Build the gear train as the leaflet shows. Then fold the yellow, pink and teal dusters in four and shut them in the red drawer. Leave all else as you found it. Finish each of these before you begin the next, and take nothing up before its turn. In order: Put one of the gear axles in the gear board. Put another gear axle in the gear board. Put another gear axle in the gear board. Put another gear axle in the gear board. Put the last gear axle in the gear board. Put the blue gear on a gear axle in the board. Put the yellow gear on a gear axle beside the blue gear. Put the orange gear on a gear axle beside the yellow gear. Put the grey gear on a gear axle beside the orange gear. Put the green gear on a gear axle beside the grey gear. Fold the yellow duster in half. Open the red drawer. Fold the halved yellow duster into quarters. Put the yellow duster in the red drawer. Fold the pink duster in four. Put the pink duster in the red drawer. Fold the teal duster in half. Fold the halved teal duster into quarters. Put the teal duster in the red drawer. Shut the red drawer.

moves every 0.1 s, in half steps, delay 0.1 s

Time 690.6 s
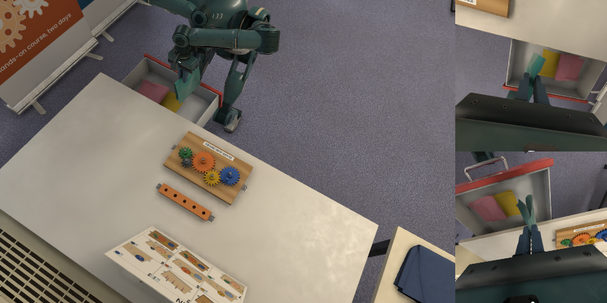C564 R479748465485596474586500450004e417686507 L468748444494599490414500550011e545685442

R506520498498500498500 L506520496498500498500
R508528497498500496500 L508528495498500496500
R510534497498500496500 L510536495496500496500
R512540495496500496500 L510542495496500496500
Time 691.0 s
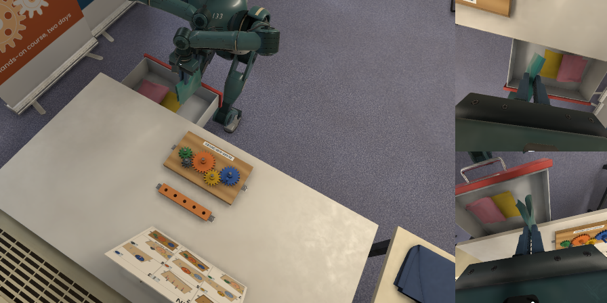C564 R480751465487596474586498450004e417688505 L469752444496599489414502550011e545686441

R514542495496500494500 L512544495496500496500
R514544495496500494500 L512542495496500494500
R514542495496500494500 L513542493496500494500
R512540495495500492500 L513542493494500494500
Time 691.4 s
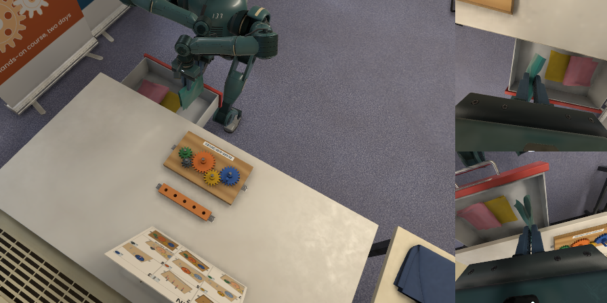C564 R483760464490595471586494450004e418691502 L472761443500599486414507550011e544689440

R512540495495500490500 L513542493495500492500
R510540495493500489500 L511540493493502489500
R513538493493500489500 L511538493493500487500
R513536493493500487500 L513538493493500487500
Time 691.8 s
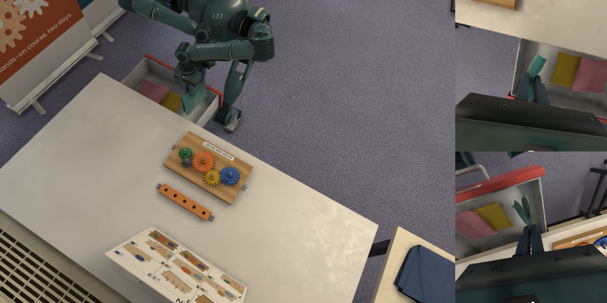C564 R485769463497595467585486450004e417696500 L474770442506598483415514550011e541691439

R513536493493500487500 L513538493493500489500e474504502
R511536493493500489500 L511536491493500489500
R511532493495500490500 L509530493493500491500
R509530493495500492500e498514494 L509530493495500492500
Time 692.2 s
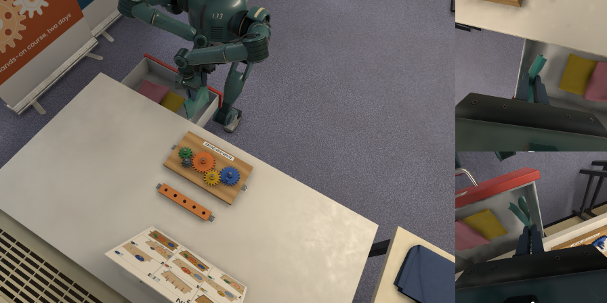C564 R488777461504593463584476451004e416701498 L477777440514597478416524549011e535692439

R507526492495500492500 L509528493495500492500
R507524492495500492500 L509526493495500492500
R509524493495500492500 L508524495494500494500
R507524492496500494500 L506524494496500494500
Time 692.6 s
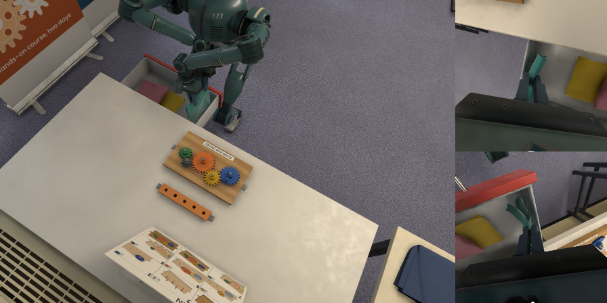C564 R490783460510591460582469452004e416704497 L479783439520594474418531548011e531694438

R508522495496500494500 L506522494496500494500
R504518494496500494500 L506520494496500494500
R504514498 L504514496
R502508498498500498500 L502508498498500498500
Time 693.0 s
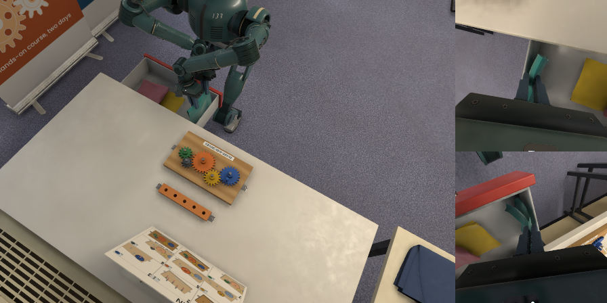C564 R491787459515589457581464453004e415709495 L480788438525593472419536547011e528696438

hold
hold
hold
R500500500
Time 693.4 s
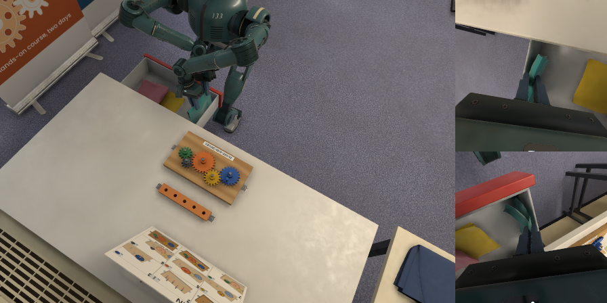C564 R492788458516589457580463453004e415710495 L480789437525592471420537547011e527697438

hold
hold
R500502500 L500502500
R500504500 L500504500
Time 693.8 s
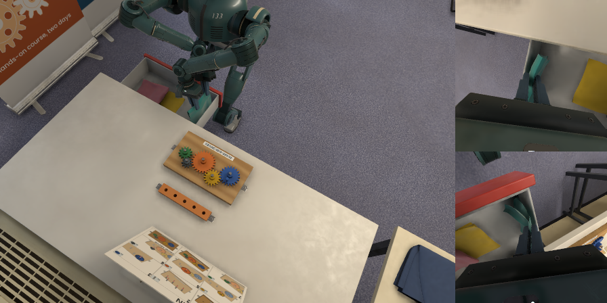C564 R492788458516589457580463453004e415710495 L480789437525592471420537547011e527697438

R498506500 L498508500500500498500
R496510500498500498500 L496510500
R496512502 L496512500498500498500
R496514502 L496512500
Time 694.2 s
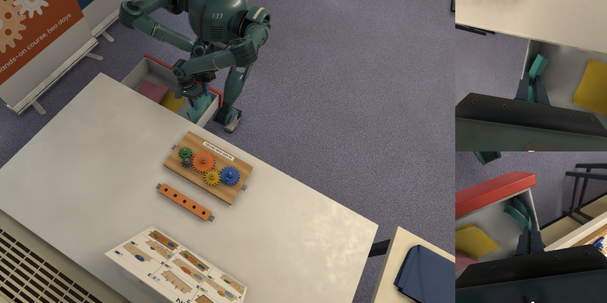C564 R491790458516588456580462453004e414711495 L480790437526592471420538547011e526698438

R494512502498500498500 L494512504
R490510503 L490512505500500498500
R485508507 L485508507
R483506507500500498500 L483506507498500498500
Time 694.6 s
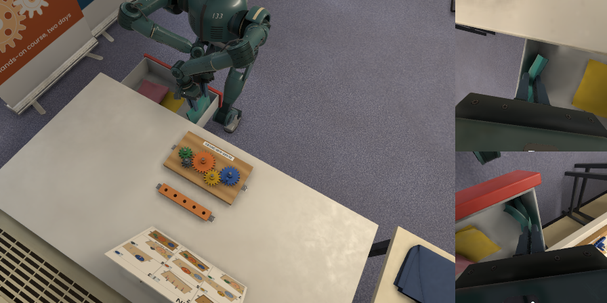C564 R490792459517588455580461454004e413713495 L479793438527592470421539547011e523699438

R483504509 L483504507
R483504509 L483504509
R483504509498500498500 L483504509
R481504509 L483504511
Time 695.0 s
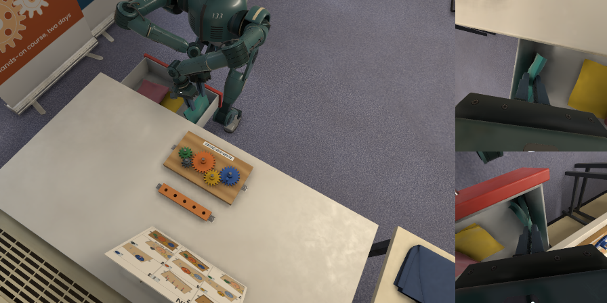C564 R486793460518588455579460454004e409713497 L475794439528591470421540546011e518701439

R481504509 L481504509
R483504509 L481504509498500498500
R483504509 L481504509
R481504509 L481502511500500500500
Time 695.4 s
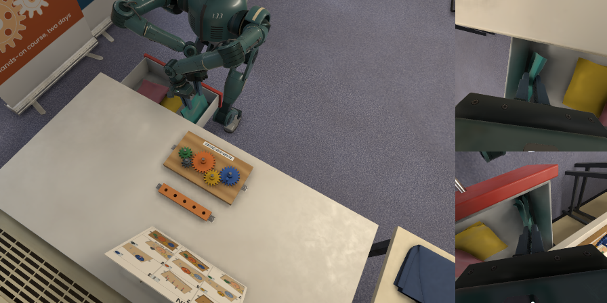C564 R483794462519587455579459454004e405714500 L471795441529591469421541546011e514702440

R481502509 L483502511
R481502509e485494513 L483502509
R481504509e489492511 L483504509
R483504511e487496511 L483504509
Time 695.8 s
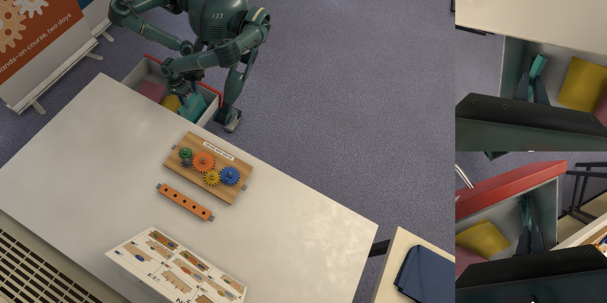C564 R479795464519587455579459454004e402714502 L467795443529591469421541546011e511703442

R483504509 L481504509
R481506509 L481506511
R483508509 L483508509
R483508509 L483508507
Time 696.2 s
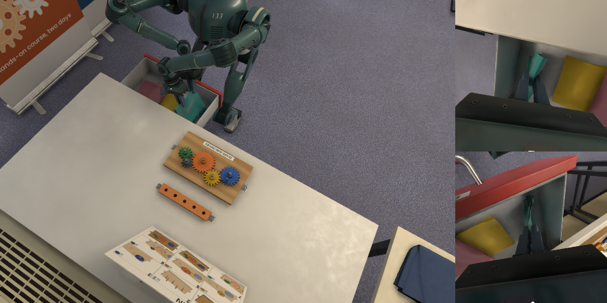C564 R475796466519587455579459454004e399714505 L464796445529591469421541546011e507705443

R483510507 L483508507
R483510507 L483510507
R486510505 L485510507
R488508505 L488508505
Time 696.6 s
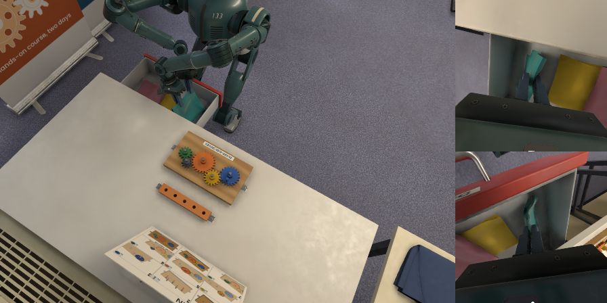C564 R472797468519587455579459454004e396715507 L460798447529591469421541546011e504707445

R490504503 L492504503
R494502502 L496504502
L498502502
hold
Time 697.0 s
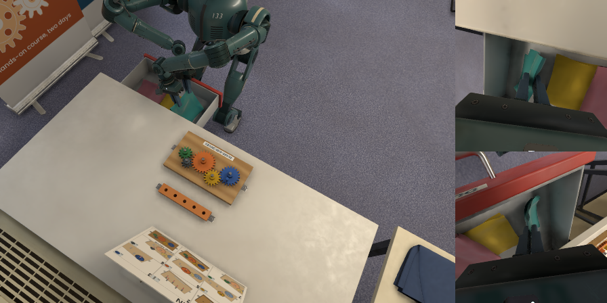C564 R470799468519587455579459454004e394716508 L458799447529591469421541546011e502708445

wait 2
R498502502 L498502500
R496504502 L496502500
R494506504 L494506502
R490510503 L492510503
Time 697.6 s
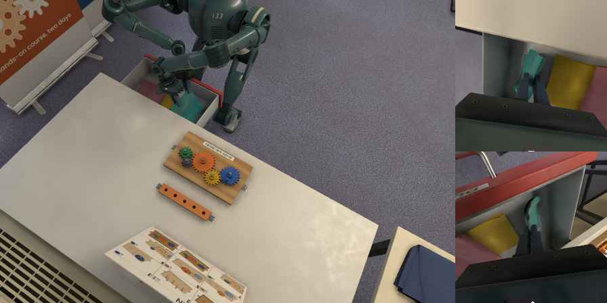C564 R469799469519587455579459454004e394716509 L458800447529591469421541546011e502709446

R488512505 L488512505
R485512507500500502500 L485512507
R485514507 L485514507
R486514505 L485514507502500502500
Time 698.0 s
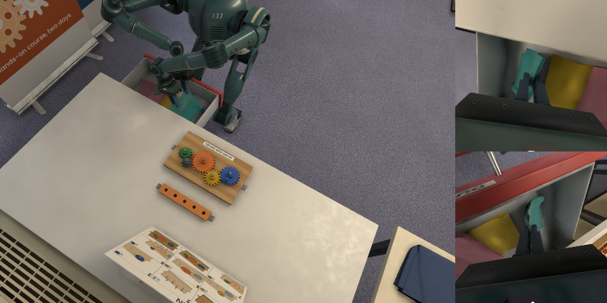C564 R467801470519587455579459454004e392718510 L455802448529591469421541546011e499711447

R486514505 L485514507
R485514507 L485514507
R485514507502500502500 L485514507
R485514507 L485514507
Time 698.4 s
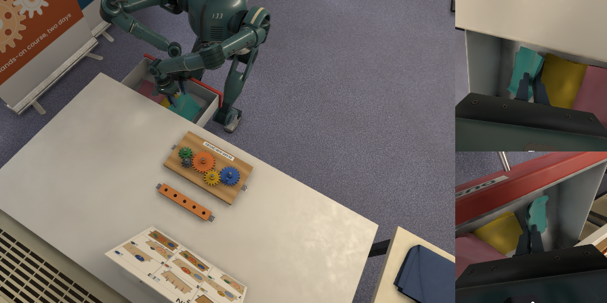C564 R464804471518587455579460454004e390720512 L452805450528591470421540547011e497714448

R485514507 L485514507500500502500e494524500
R485514509 L485514507e498528496
R485514509502500502500 L485514507502500502500
R485514509 L485512507502500502500
